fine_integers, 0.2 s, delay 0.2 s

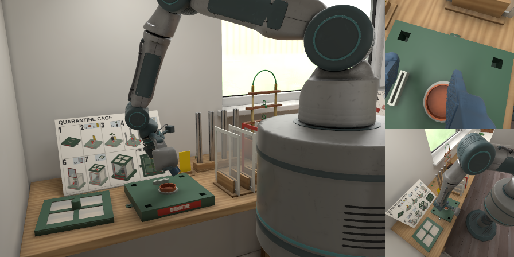R 392 390 105, 31 -41 -86, -89 -45 -11, 61. Base. Camera -646 294 477, 98 3 -21, 2 -100 -3
39231,38961,10541,24197,-15322,7452,6131,0,0,0

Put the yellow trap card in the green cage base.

41787,38938,10636,23235,-19354,5073,6131,-2,5,0
